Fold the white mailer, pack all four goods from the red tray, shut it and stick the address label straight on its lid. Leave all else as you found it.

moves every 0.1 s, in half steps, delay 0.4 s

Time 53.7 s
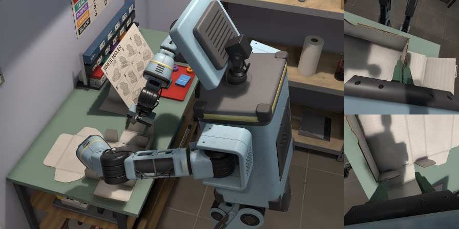C543 R464836586470595508408469525070e516741635 L455853529554584490480501402002e460769478

L448446515506502519500
L446450519508504520500
L440458519508504520500
L434468519505502521500
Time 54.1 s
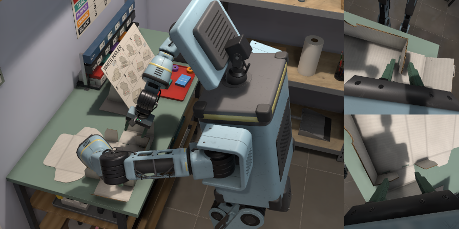C543 R462838586470595508408469524069e515743634 L453850529549586490480501402034e459764476

L429482519506502519500
L426494522508504520500
L427500520508504520500
L431502520506502519500
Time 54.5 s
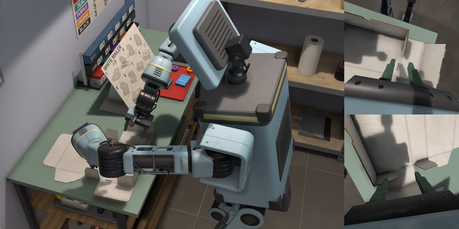C543 R462839586470595508408469524069e515743634 L442841533537592494477503403034e458758477

L457502512503500514500
hold
L498500499
hold
